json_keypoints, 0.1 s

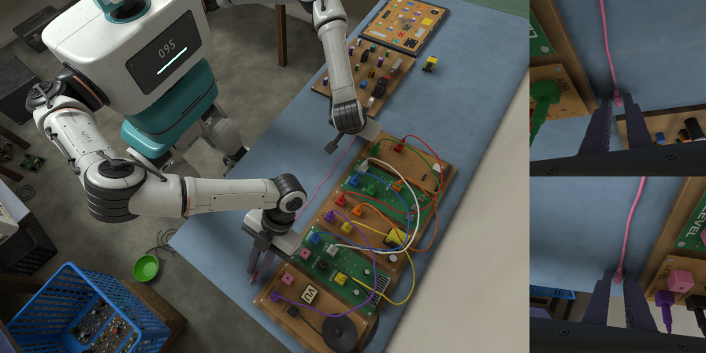R 544 -255 21, -1 -57 -82, 100 -2 0, 18. L 558 267 21, 1 57 -82, -100 2 0, 18. Base. Camera 681 -287 745, -34 32 -89, 81 58 -10
{"right": {"points": [545.4, -186.8, 119.4, 525.0, -254.4, 20.5, 563.3, -255.2, 20.5]}, "left": {"points": [556.5, 199.2, 119.3, 538.9, 267.8, 20.6, 577.1, 267.1, 20.6]}, "base": [0.0, 0.0, 0.000]}

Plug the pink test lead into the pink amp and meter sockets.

{"right": {"points": [545.3, -187.2, 116.0, 525.2, -254.7, 17.0, 563.4, -255.4, 17.1]}, "left": {"points": [556.0, 199.4, 115.4, 538.4, 268.0, 16.6, 576.6, 267.2, 16.7]}}
